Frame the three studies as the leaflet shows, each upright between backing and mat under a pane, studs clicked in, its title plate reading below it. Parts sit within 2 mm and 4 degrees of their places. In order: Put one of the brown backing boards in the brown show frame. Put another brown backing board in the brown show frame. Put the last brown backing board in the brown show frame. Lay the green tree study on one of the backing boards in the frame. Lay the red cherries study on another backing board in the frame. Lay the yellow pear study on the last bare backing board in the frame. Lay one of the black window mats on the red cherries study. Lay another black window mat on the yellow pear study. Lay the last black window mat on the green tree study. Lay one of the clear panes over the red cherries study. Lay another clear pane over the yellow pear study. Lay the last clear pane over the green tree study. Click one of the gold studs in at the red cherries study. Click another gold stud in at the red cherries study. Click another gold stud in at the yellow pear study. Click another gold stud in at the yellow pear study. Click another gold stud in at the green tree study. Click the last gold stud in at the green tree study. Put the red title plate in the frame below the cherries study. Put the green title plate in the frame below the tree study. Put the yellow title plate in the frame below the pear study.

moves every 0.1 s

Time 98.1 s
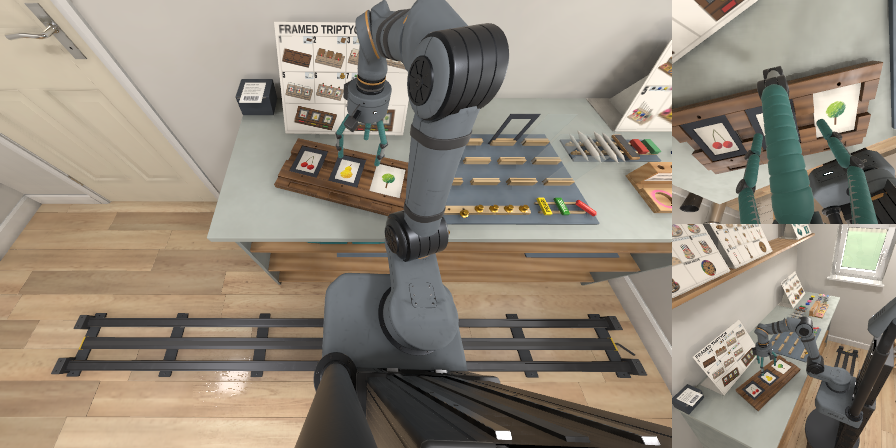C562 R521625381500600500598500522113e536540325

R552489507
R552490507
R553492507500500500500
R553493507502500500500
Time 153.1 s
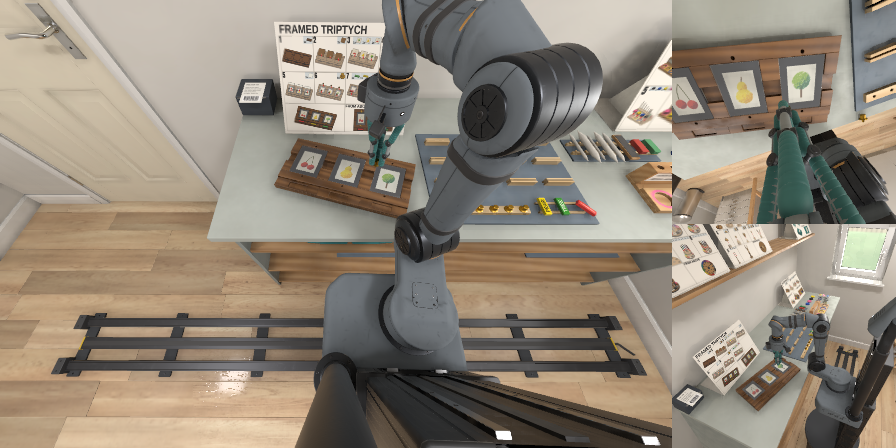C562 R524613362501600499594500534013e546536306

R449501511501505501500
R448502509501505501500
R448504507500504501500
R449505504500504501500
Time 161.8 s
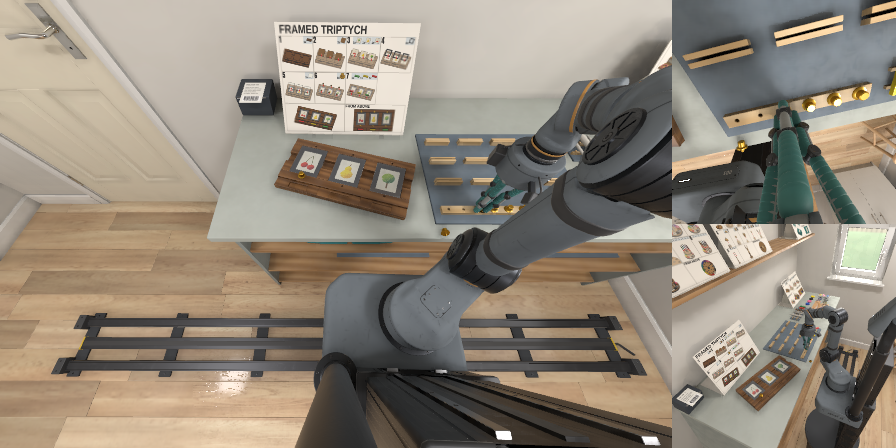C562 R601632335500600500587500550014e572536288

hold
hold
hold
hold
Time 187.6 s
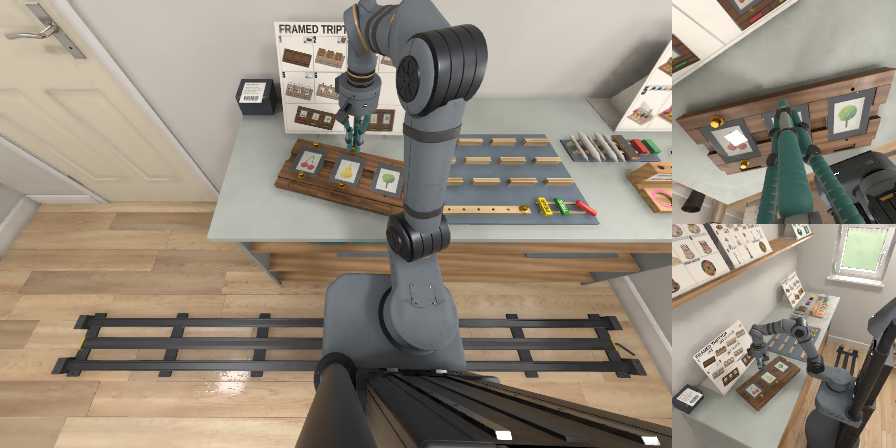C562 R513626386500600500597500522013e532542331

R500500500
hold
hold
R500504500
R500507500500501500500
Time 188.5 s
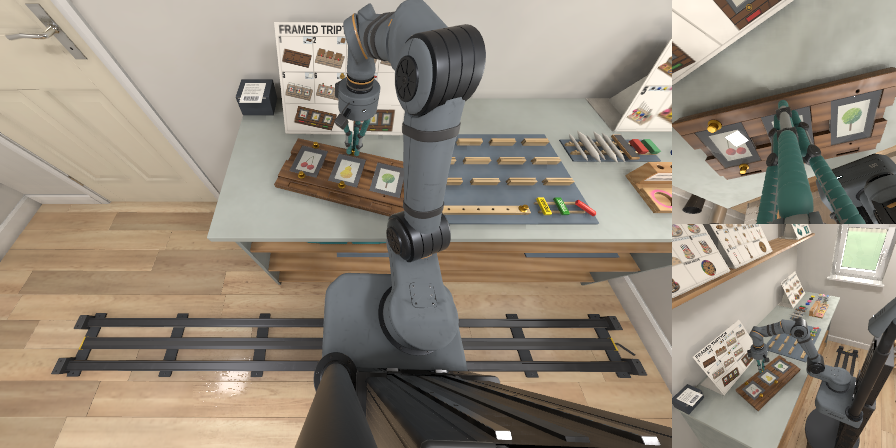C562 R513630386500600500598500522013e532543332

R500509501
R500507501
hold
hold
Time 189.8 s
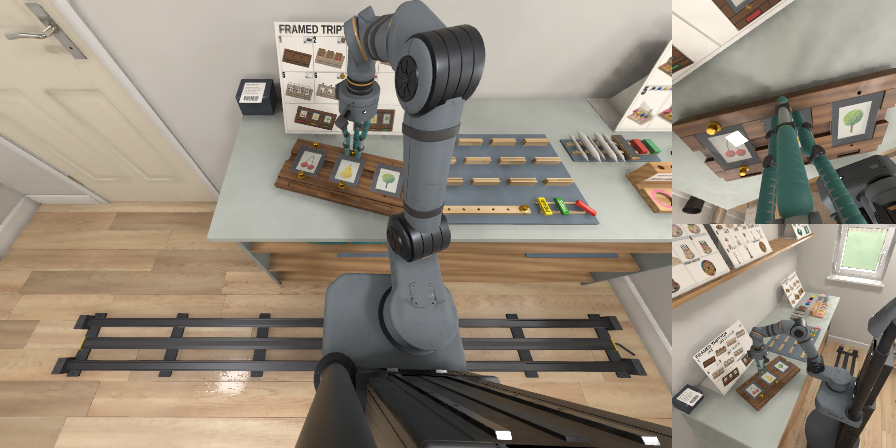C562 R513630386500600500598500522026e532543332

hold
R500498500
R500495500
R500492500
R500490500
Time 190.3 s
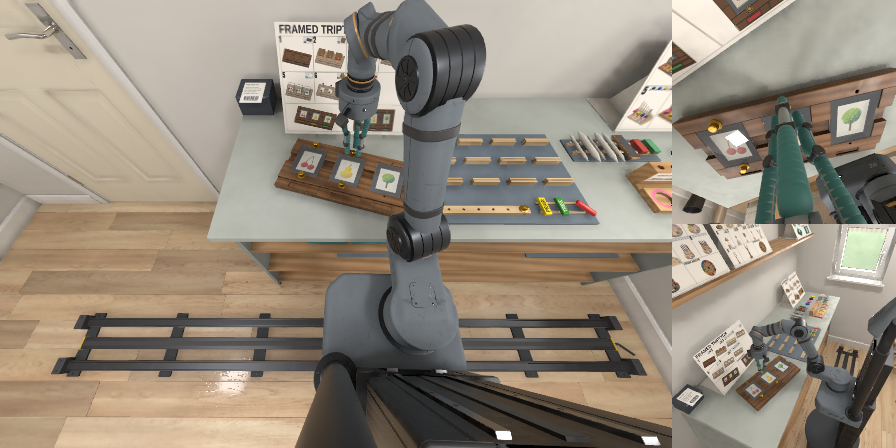C562 R513628386500600500598500522026e532543331

R500485500
R500481499
R499487499
hold
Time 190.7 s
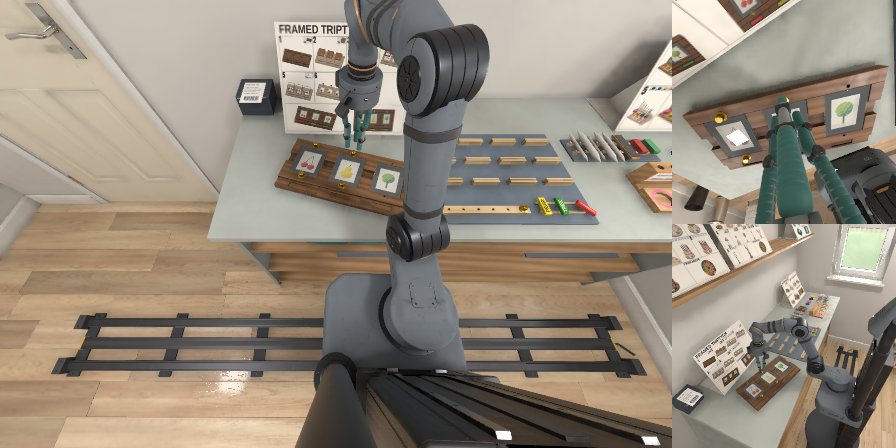C562 R513622386500600500598500522026e532542330

hold
R500500500
hold
B500491500
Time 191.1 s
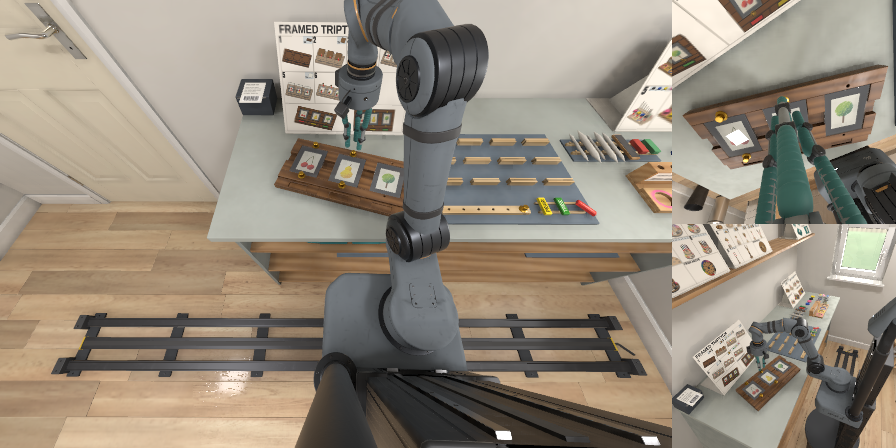C562 R513622386500600500598500522026e532542331

B501476500
B501460500
B501451500
B502448500
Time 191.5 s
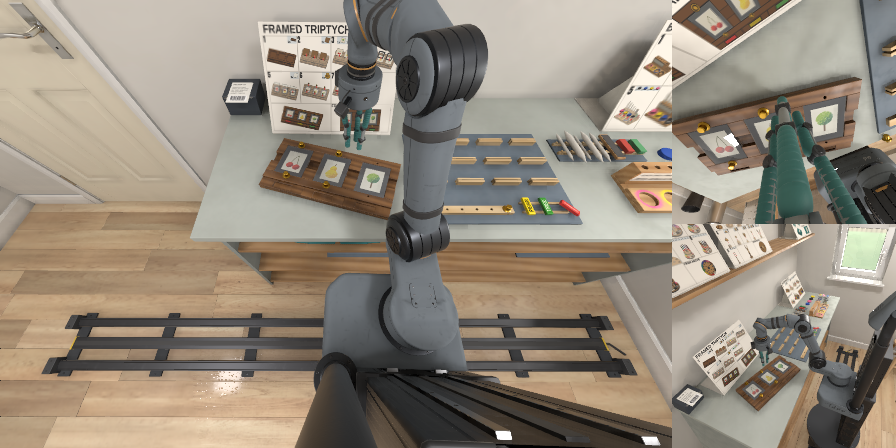C562 R513622386500600500598500522026e532542331

B501451500
B501462500
B501477500
hold
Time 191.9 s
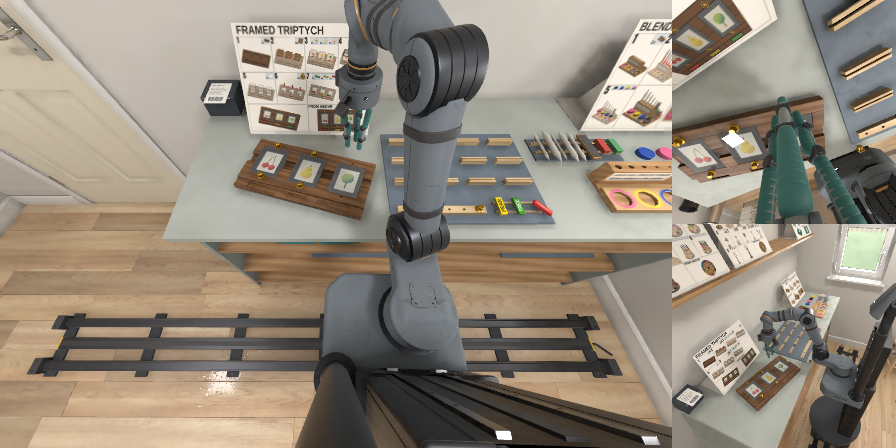C562 R513622386500600500598500522026e531542330

hold
hold
hold
hold
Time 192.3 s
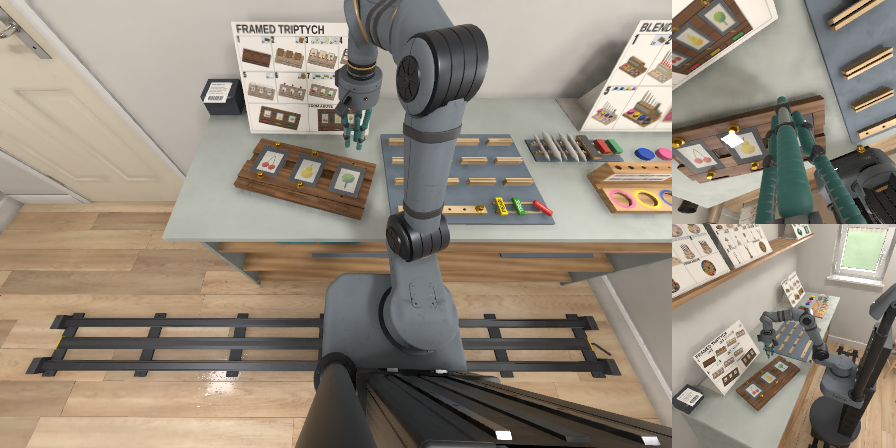C562 R513622386500600500598500522026e532542330

hold
hold
R508500495
R517499490
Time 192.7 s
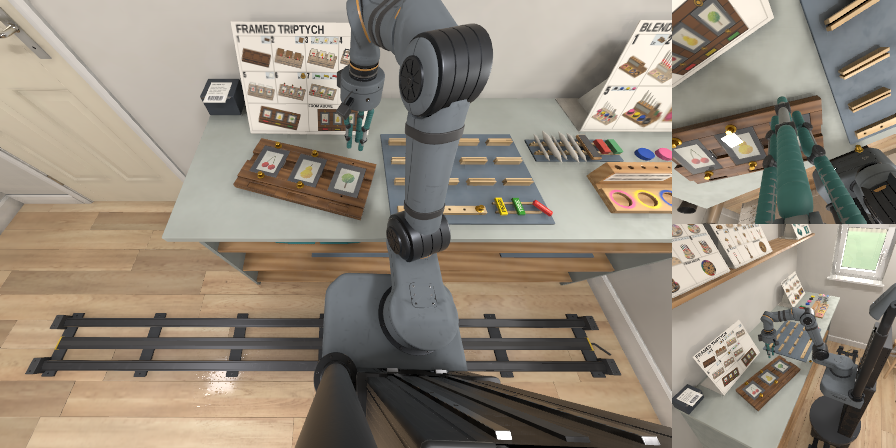C562 R516622385500600500598500522025e533542329

R527498485
R535497480
R541496476
R544495474
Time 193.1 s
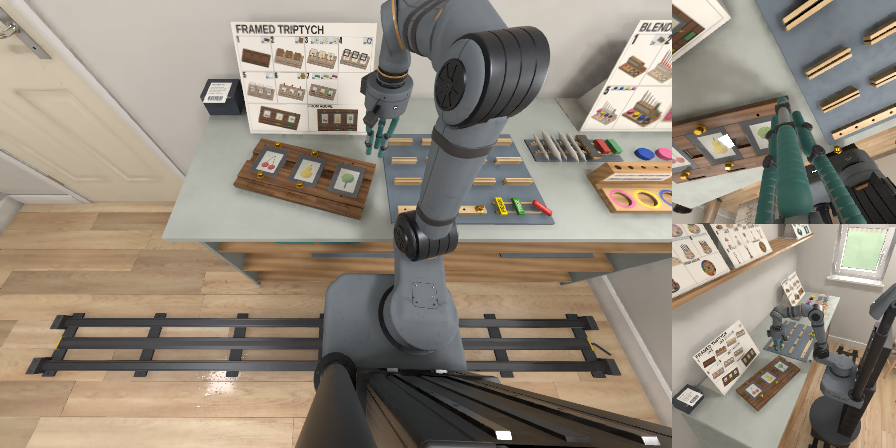C562 R531620376500600501598500522026e542538320

R546495473499499500500
R546494473499498499500
R546494473499497499500
R546495473499495499500
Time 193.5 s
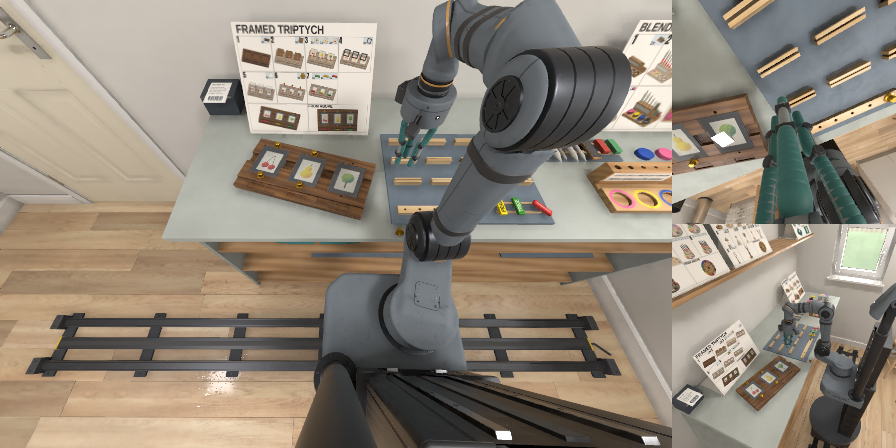C562 R550618364500600501597500525026e552536307

R547496473499494500500
R547496473499493500500
R546497474499493499500
R546498473499493499500
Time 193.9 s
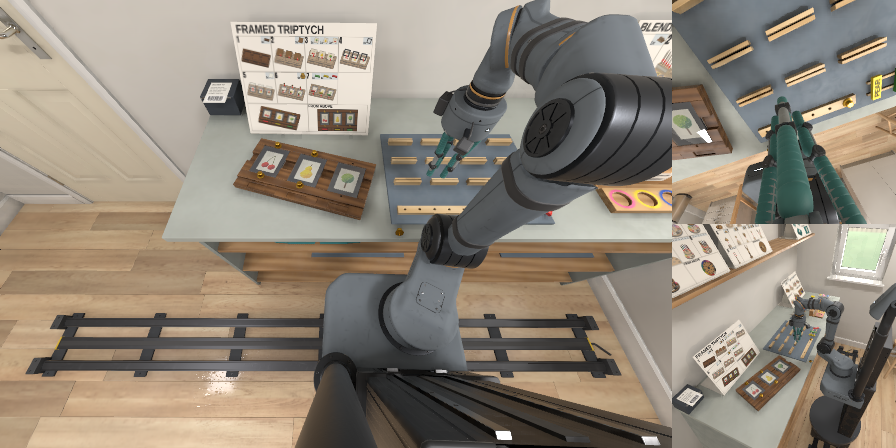C562 R570616353499600501594500535026e560536295

R547499473499493499500
R547500474499493499500
R545503474499494499500
R542507475499494499500
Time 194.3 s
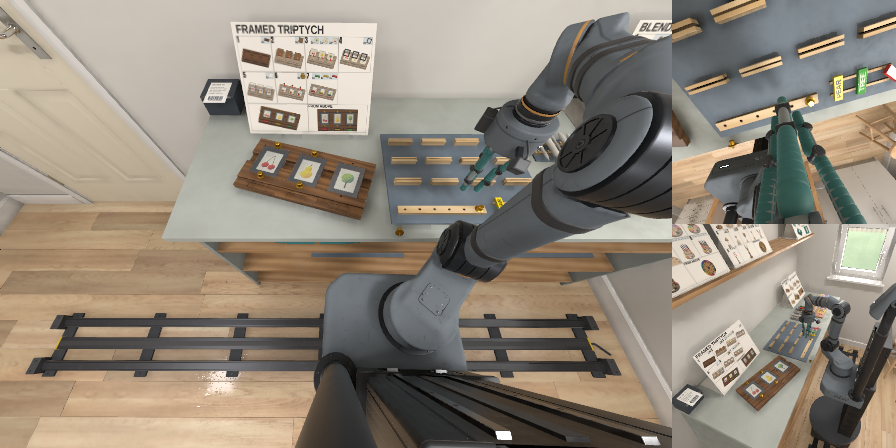C562 R589617341499600500590500544026e566537288

R537510479500495499500
R530513483500496499500
R519514489
R510514494499499499500
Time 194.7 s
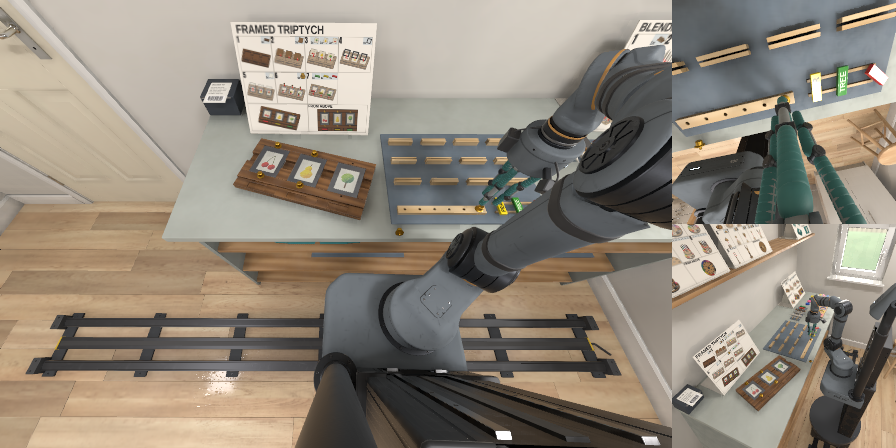C562 R600623335500600500587500549026e570537285

R504509498
R501504500
R500501500
hold
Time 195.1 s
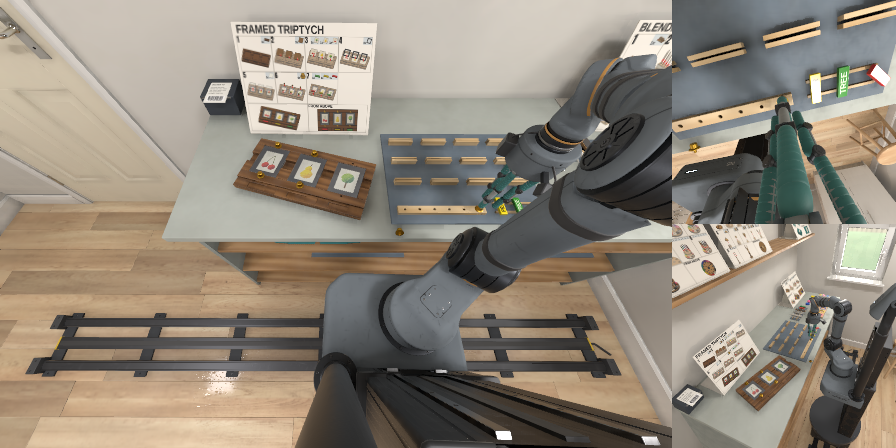C562 R601625335500600500587500549026e571536286

hold
R500507501
R500515501501499500500
R500516501
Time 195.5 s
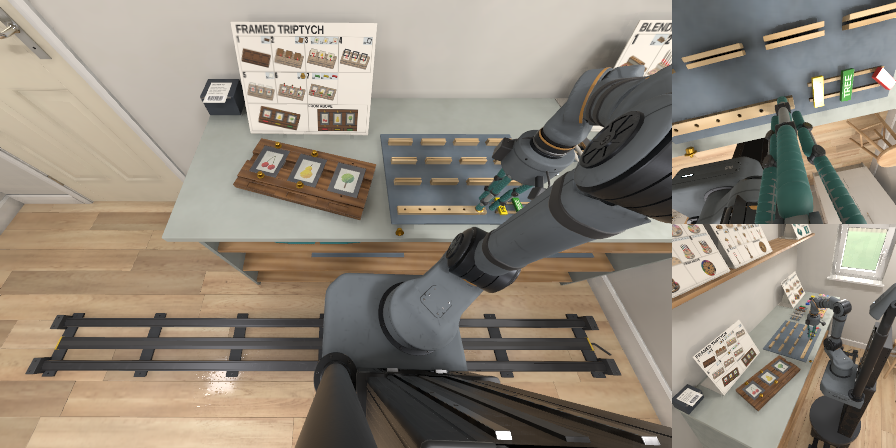C562 R601629335500600500587500550026e571536287

R500513500
R500508500500500500500
R500505500
hold
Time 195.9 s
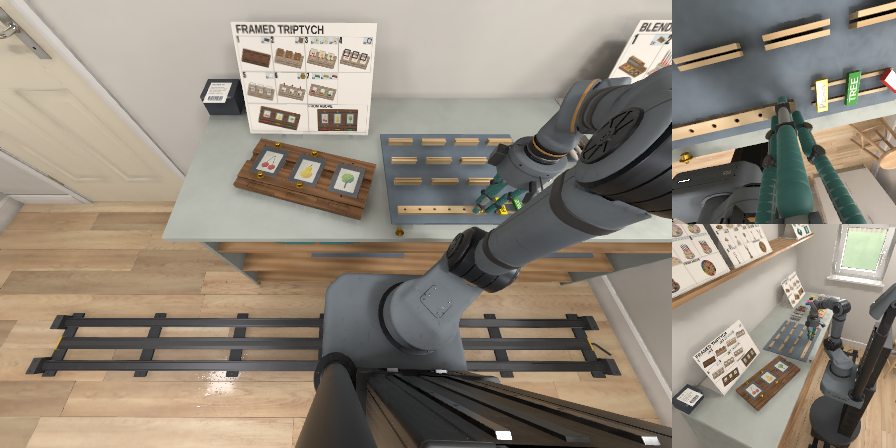C562 R601632335500600500587500550026e572536288

hold
R500500500
R500500500500500500481
hold
hold
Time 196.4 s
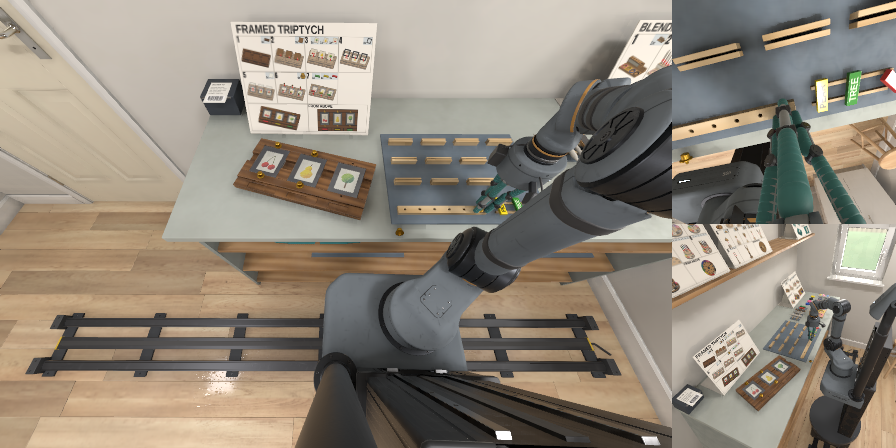C562 R601632335500600500587500550015e572536288

hold
hold
hold
hold
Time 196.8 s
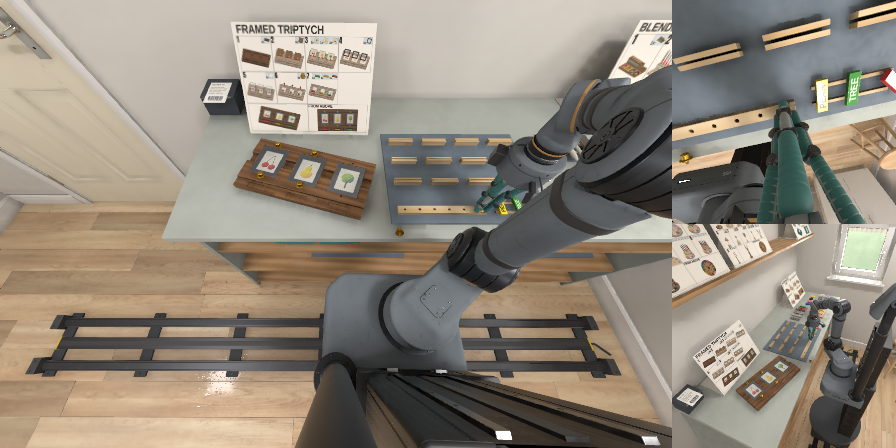C562 R601632335500600500587500550013e572536288

hold
hold
hold
R500497500
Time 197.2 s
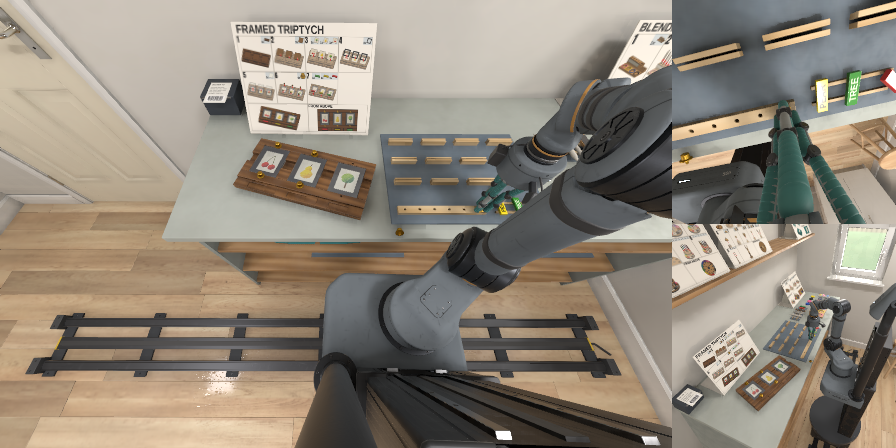C562 R601632335500600500587500550013e572536288

R500493500
R500488500
R498486501
R490485505500502500500
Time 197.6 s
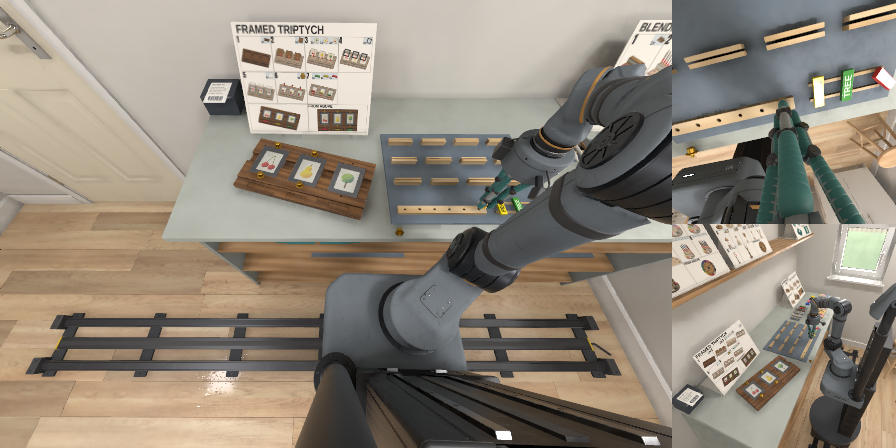C562 R600627335500600501587500549013e571536287

R480484511500504500500
R468486518500505500500
R459490521499506500500
R455493521499507501500
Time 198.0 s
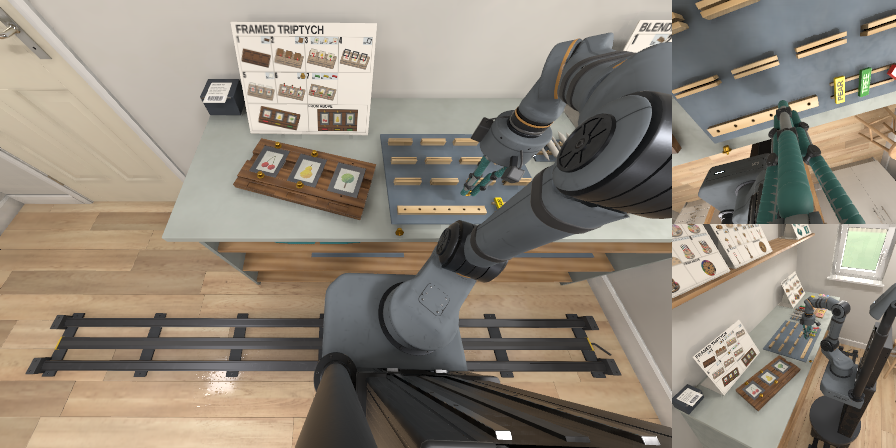C562 R586621343501600500591499542013e566537288

R453494520500508501500
R453495518501509501500
R452496516501509501500
R450497513500508501500
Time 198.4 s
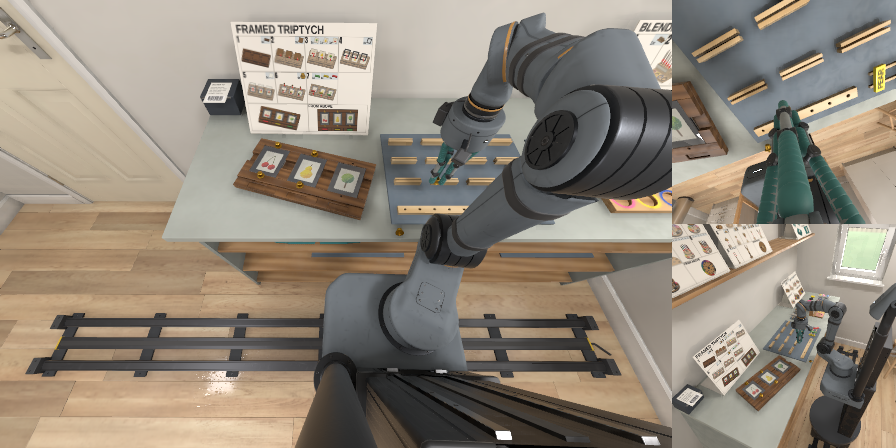C562 R565619351501600500596499530013e559537292

R450499510500507501500
R449500507500506501500
R449500503500504501500
R449500500500502501500
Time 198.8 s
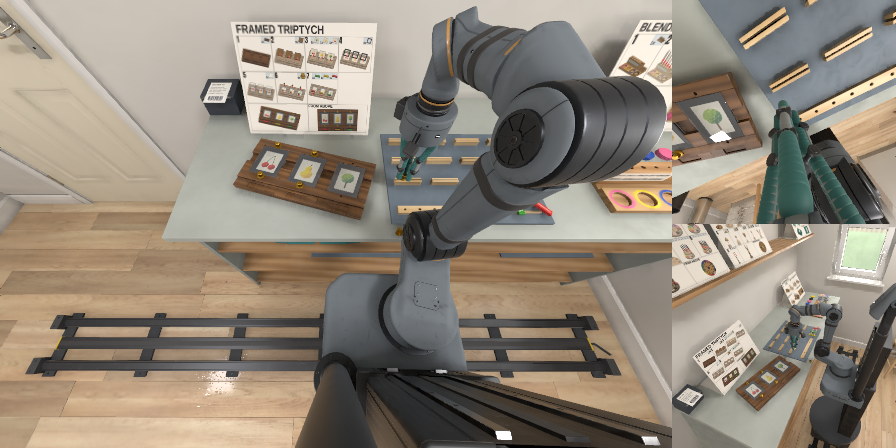C562 R543619353501600500598499522013e552537295

R449501497
R449502495
R449504493
R451505490
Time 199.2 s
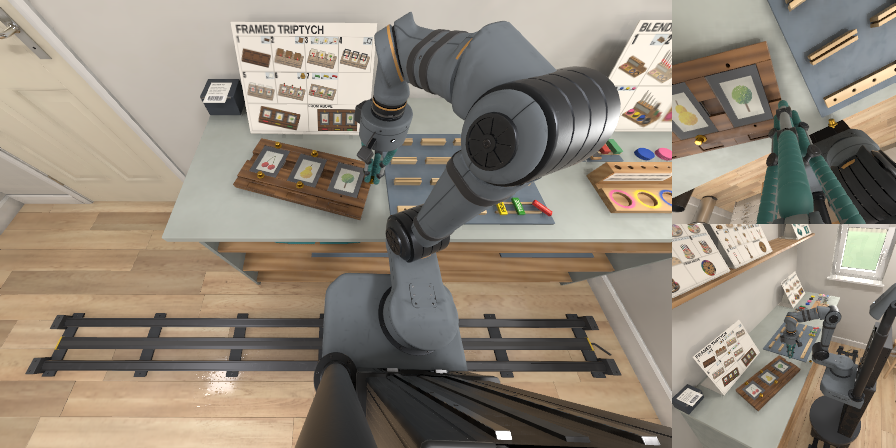C562 R521620351501600500598499522013e545537297

R454506489
R461507489
R468508491
R478508493
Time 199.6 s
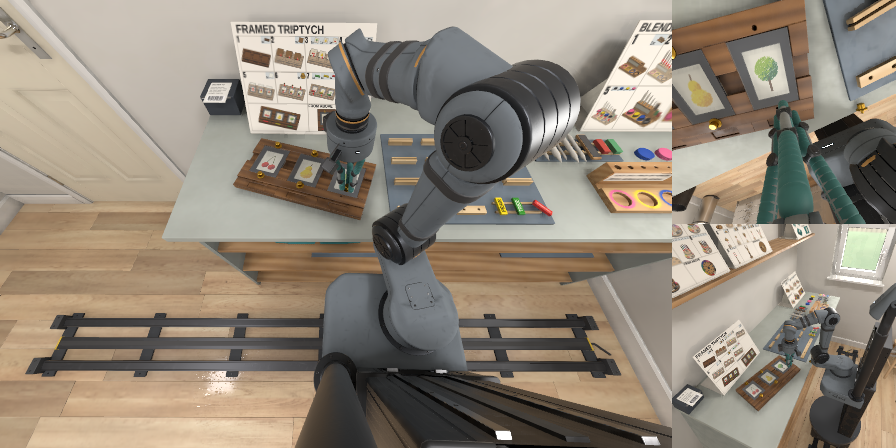C562 R506624347501600500598499522013e538537298

R486508495
R493506498
R498503500
R500501500
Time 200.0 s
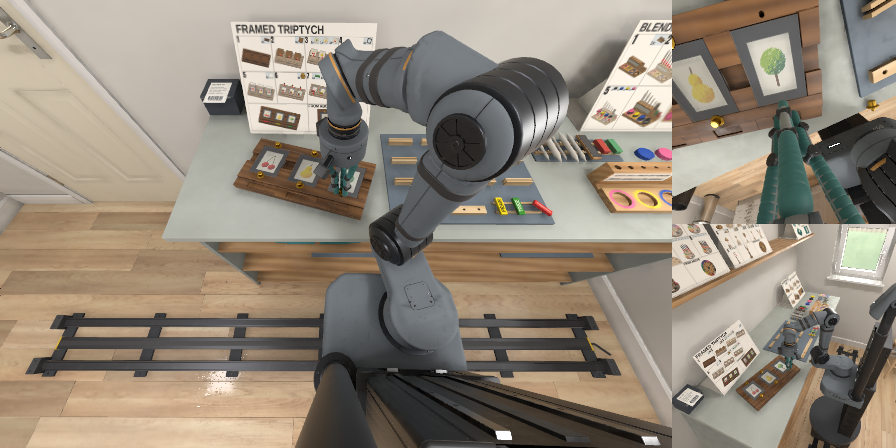C562 R503626346500600500598500522013e536537299

hold
hold
R500503500
R500506500
R500507501
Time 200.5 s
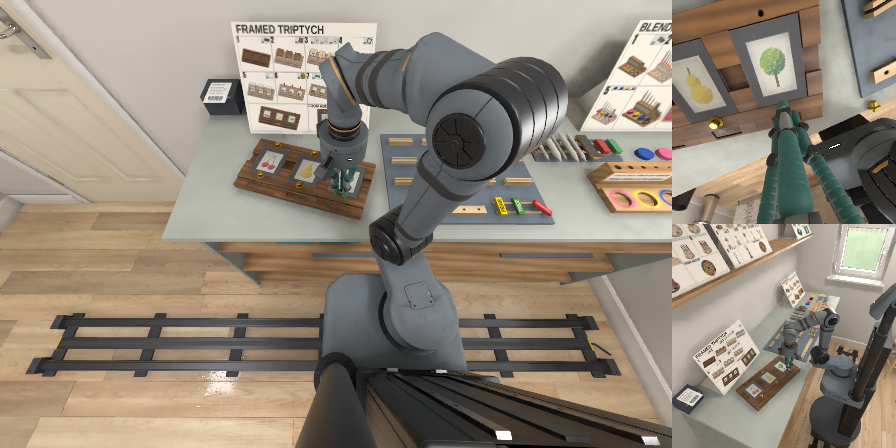C562 R503627346500600500598500522013e535537299

R500506500
R500506500
R500507500
R500507500
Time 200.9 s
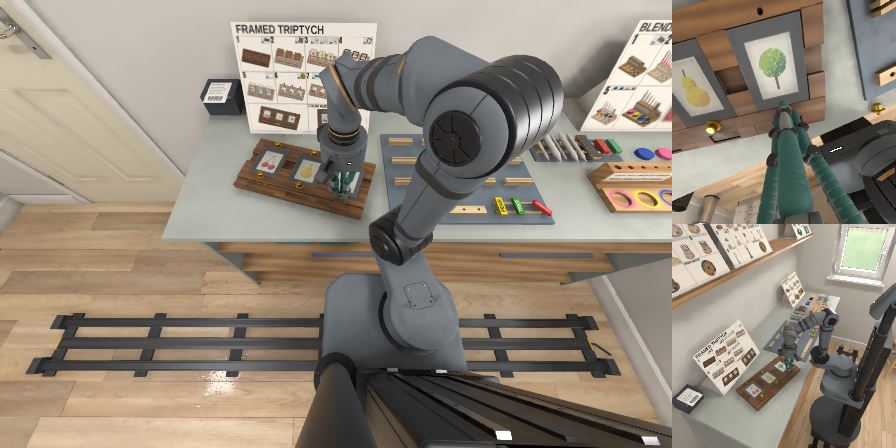C562 R503630346500600500598500522013e535536300

R500506500
R500505500
hold
hold
R500502500
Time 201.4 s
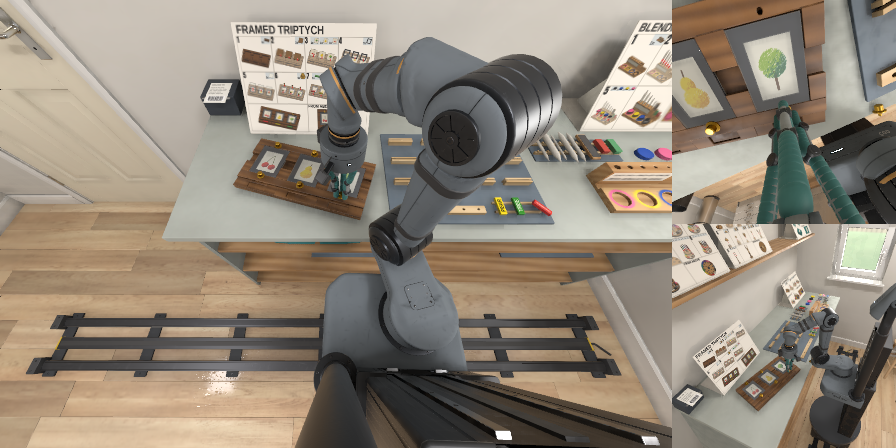C562 R503630346500600501598500522013e534536300

R500499500
R500498500
hold
hold
R500498500500500500515
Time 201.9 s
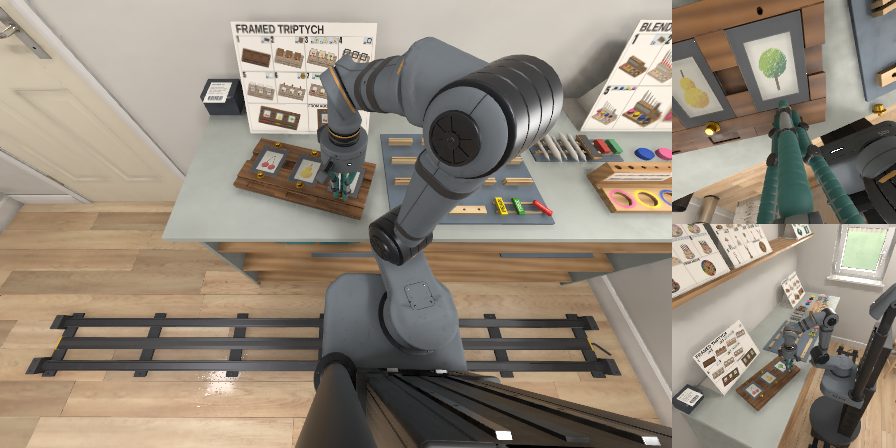C562 R503630346500600500598500522013e535536299

R500498500500500500513
hold
hold
hold
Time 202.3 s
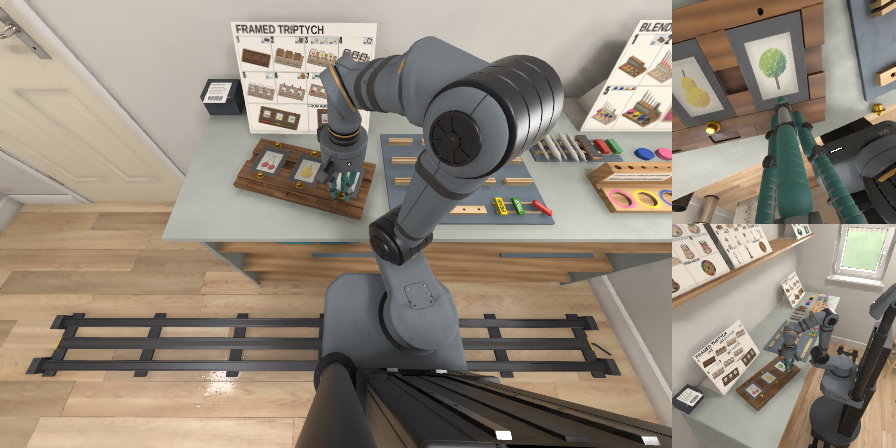C562 R503630346500600500598500522026e535536299

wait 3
R500498500
R500495500
R500492500
R500489501499499500500
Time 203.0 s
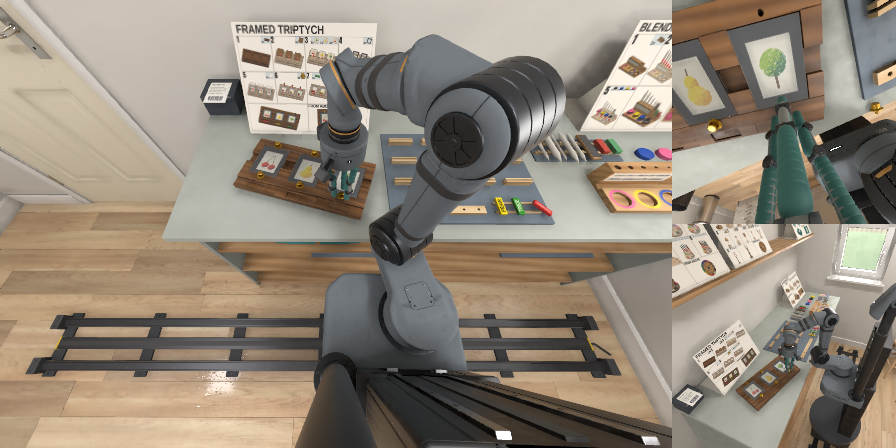C562 R503628346500600500598500522026e535537299

R502479506497495501500
R504470513494491501534
R509468524492487502500
R512473533490485503500
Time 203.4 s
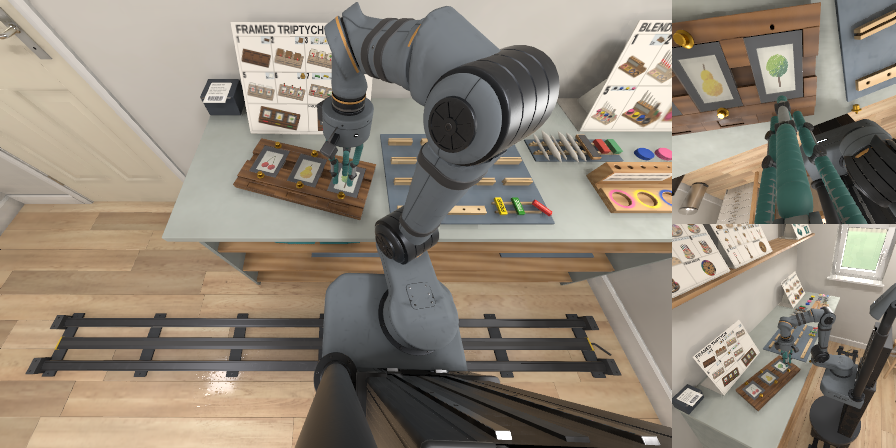C562 R505616351499600493594504533032e536536306

R517480537489484504500
R521487536489484505500
R527494527490484505500
R533499517491484506500
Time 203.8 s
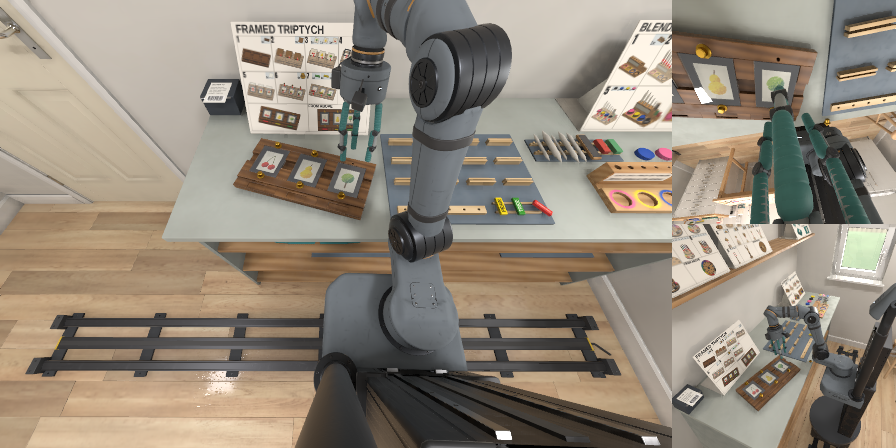C562 R514610365496597476583517553060e536541326

R535503502491485507500
R533506488491485507500
R529508479491485507500
R525509475490485508500
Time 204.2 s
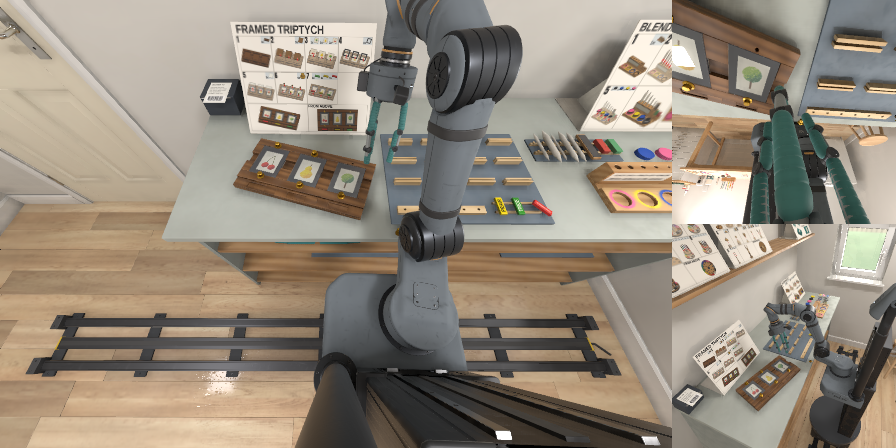C562 R528612362492592462567533567060e544543332

R523510472490485508500
R520511471491486509500
R518511468491486509500
R519513467491486510500
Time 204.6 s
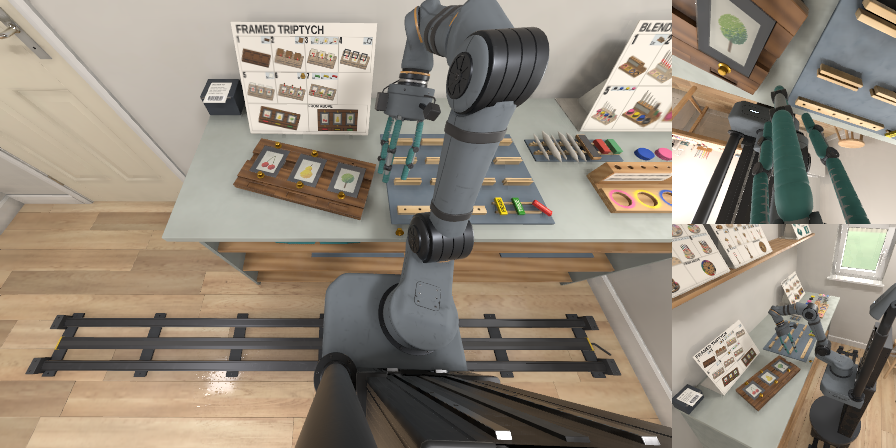C562 R537617349490585448546551573060e551542330

R517515466491487510500
R516516466491488510500
R512517467492490510500
R509518470493491508500
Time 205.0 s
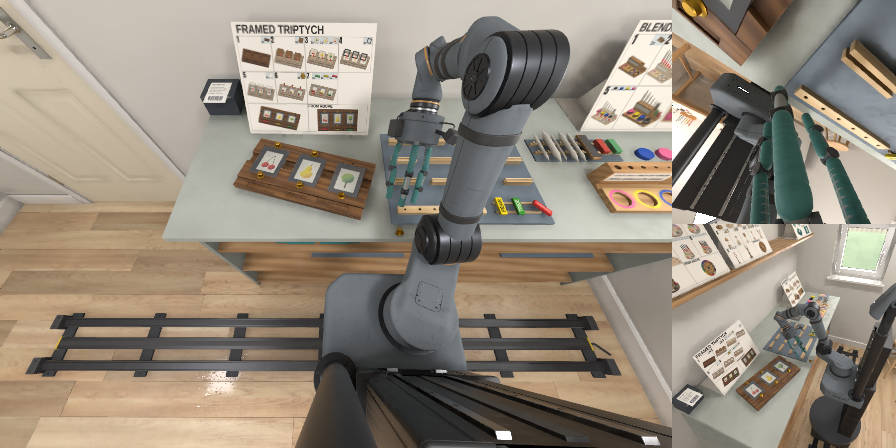C562 R543623336488576437525564572060e556542329

R505516477495494506500
R501512484497496504500
R500507491499498502500
R500503497500499501500
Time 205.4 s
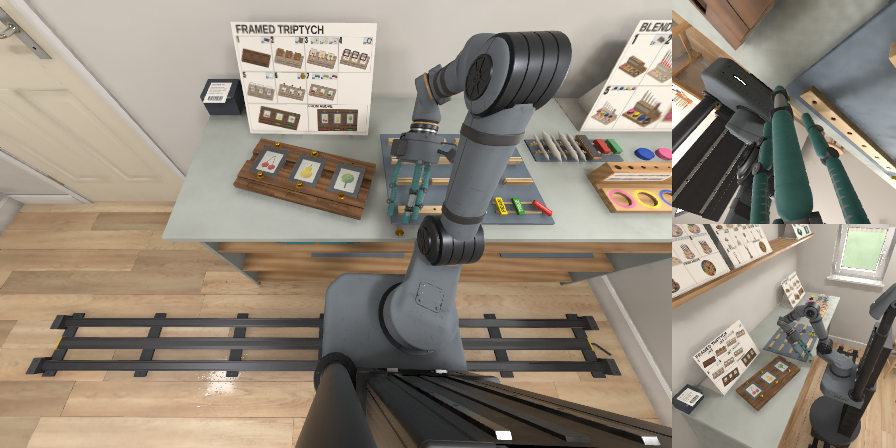C562 R544629326487571430513571569060e557543330

hold
hold
R500500500
hold
R500501499500500500469
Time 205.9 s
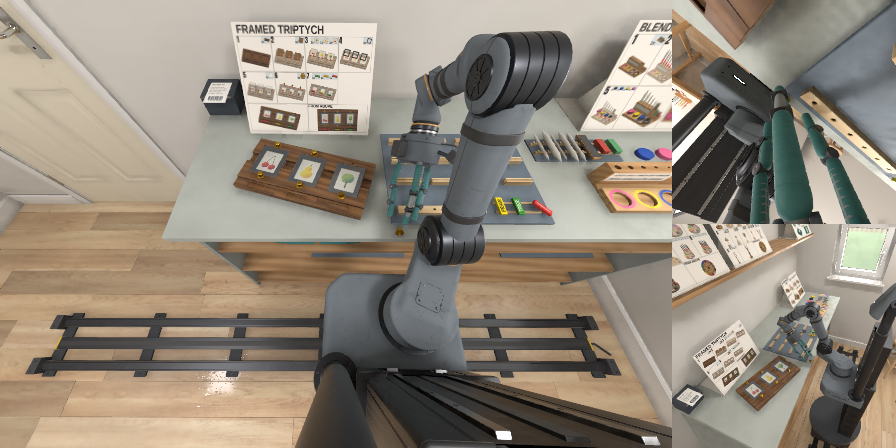C562 R544630326487571431513571570060e557543330

R499503496
R498506493
R499507493
R499507494
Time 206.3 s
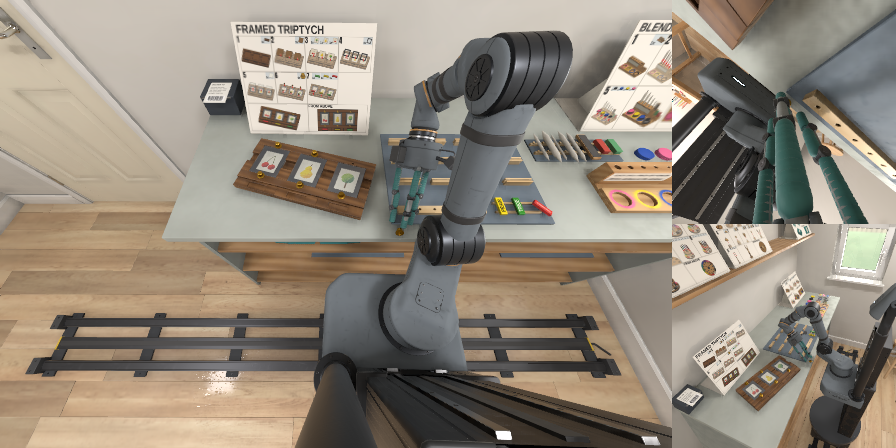C562 R544632324487571430513571569036e556543329

R499507493
R499507492
R499507493
R499507494
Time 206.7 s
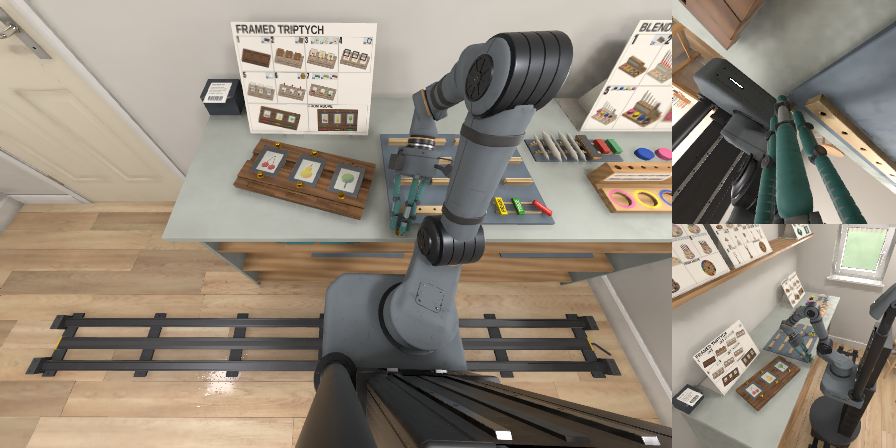C562 R543635321487571430513571569029e556542329

R499505496
R499503496500500500500
R499503496500500500487
hold
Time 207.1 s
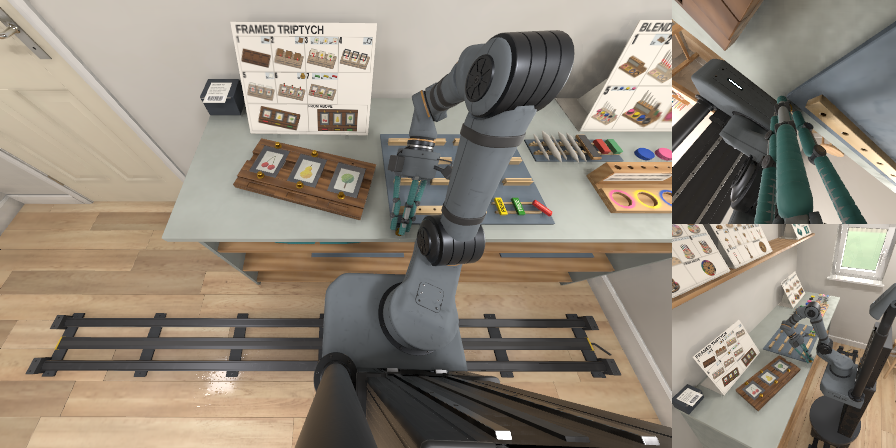C562 R543635320487571431513570570025e556542328

hold
hold
hold
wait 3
R499498500
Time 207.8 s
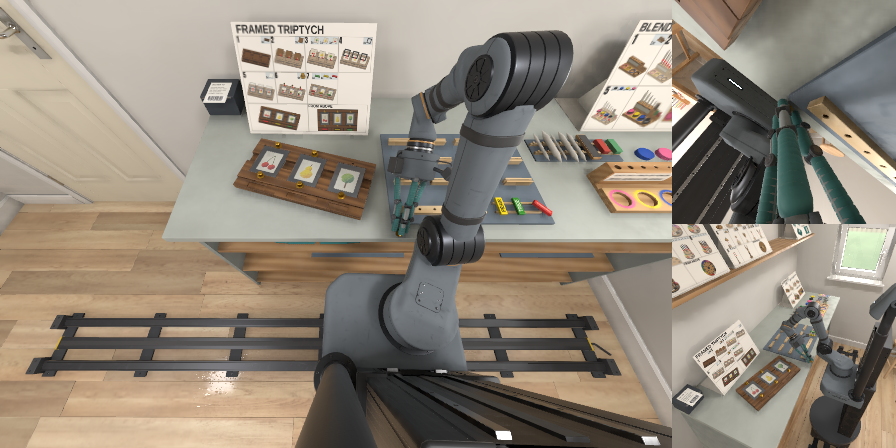C562 R543636320487571431513571570018e556542328

R499495500
R500489500
R501485501
R502483503502503496500
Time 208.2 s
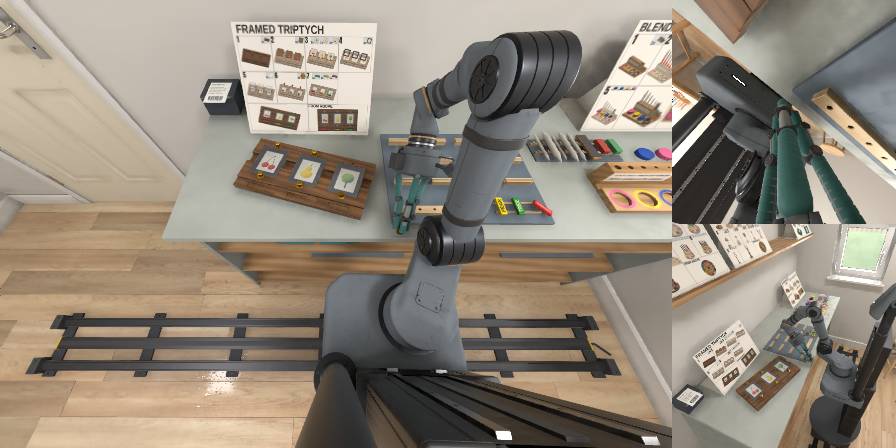C562 R543633320487571431513570570018e556541325

R503482505503506492500
R505480508505508489500
R506479510506510487500
R506480511506512486500
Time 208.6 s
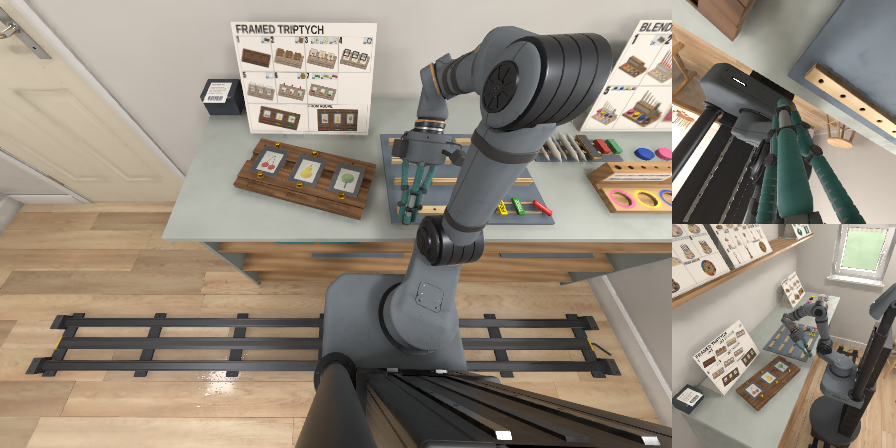C562 R545623323491578438532561573018e557538316

R507483511506512486500
R507484512507512487500
R507485512508512487500
R508488512508513488500
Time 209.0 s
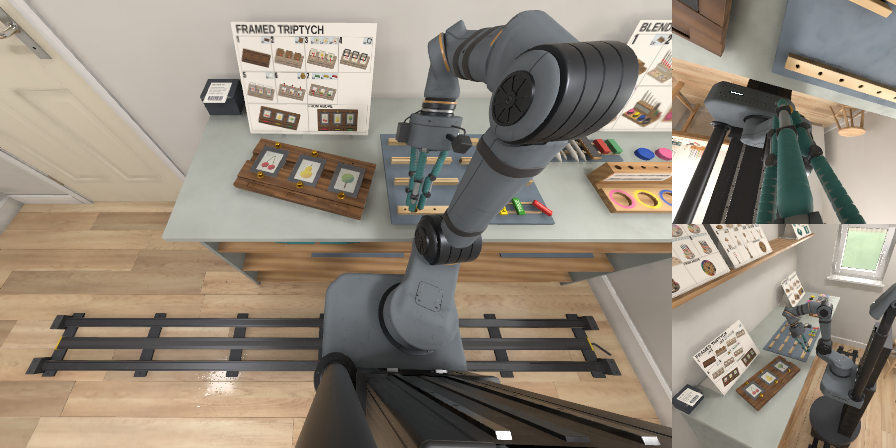C562 R548616328496586449555545571018e556537309

R508490513508513488500
R508492513508513489500
R508493514508513490500
R509496515508514490500
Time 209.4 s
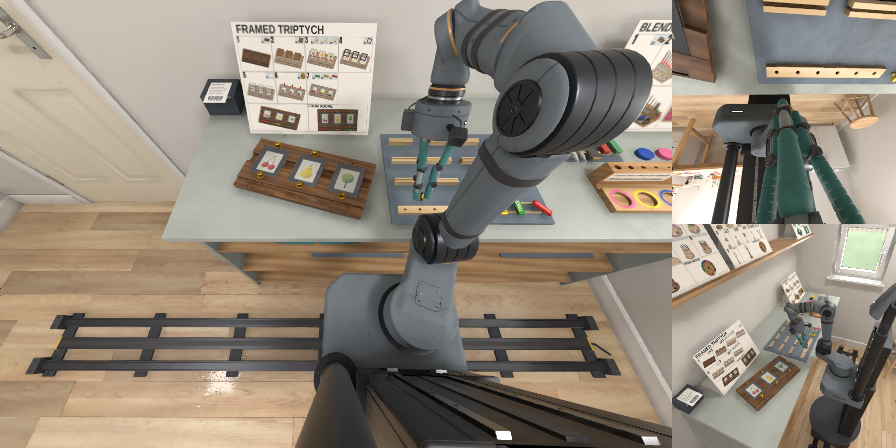C562 R552612334502592460574525562018e555536305

R509500515509514490500
R509504514510514491500
R509506513510514492500
R509508513510514492500
